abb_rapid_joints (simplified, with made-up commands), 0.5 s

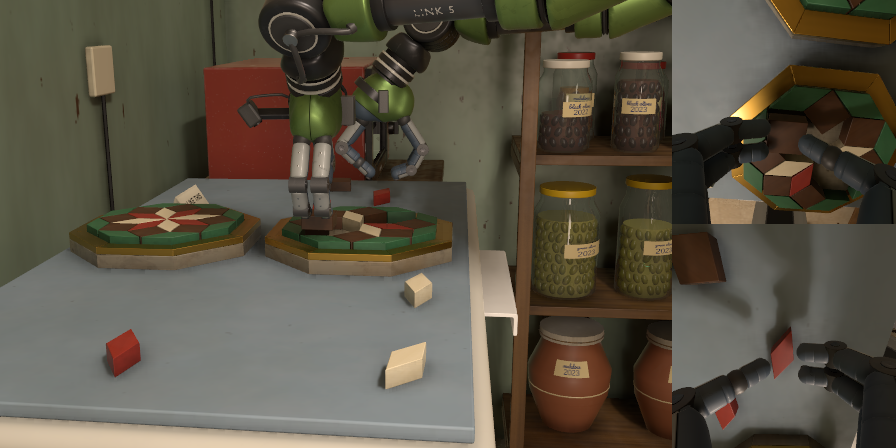R joints 10 -7 93 14 -48 158, 479 -271 46, 0 0 -100, -99 -11 0, 23, tips 0 -20 129, 12 19 131, -12 19 131. L joints -14 12 74 40 -77 98, 524 39 63, 0 0 -100, 1 -100 0, 24, tips 0 21 129, 12 -20 131, -12 -20 130. Torso joints 816. Base. Camera 373 928 273, 14 -96 -24, -99 -14 -2
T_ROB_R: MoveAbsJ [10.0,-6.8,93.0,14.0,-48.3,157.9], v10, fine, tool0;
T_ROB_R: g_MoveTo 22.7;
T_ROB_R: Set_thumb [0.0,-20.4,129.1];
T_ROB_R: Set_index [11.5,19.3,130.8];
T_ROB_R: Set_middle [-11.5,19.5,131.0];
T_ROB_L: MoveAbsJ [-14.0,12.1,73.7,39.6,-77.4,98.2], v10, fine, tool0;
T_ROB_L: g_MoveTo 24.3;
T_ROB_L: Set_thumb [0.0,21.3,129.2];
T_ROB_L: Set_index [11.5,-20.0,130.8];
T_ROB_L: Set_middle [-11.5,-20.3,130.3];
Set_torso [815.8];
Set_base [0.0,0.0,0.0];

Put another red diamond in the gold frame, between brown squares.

T_ROB_R: MoveAbsJ [9.7,-6.7,92.0,13.9,-47.4,158.0], v10, fine, tool0;
T_ROB_R: g_MoveTo 22.8;
T_ROB_R: Set_thumb [0.0,-20.5,129.0];
T_ROB_R: Set_index [11.5,19.2,130.1];
T_ROB_R: Set_middle [-11.5,19.3,130.3];
T_ROB_L: MoveAbsJ [-13.8,12.3,73.2,39.7,-77.3,97.8], v10, fine, tool0;
T_ROB_L: g_MoveTo 9.7;
T_ROB_L: Set_thumb [0.0,15.7,126.9];
T_ROB_L: Set_index [11.5,-15.0,128.8];
T_ROB_L: Set_middle [-11.5,-17.3,129.3];
Set_base [0.2,-0.1,0.0];
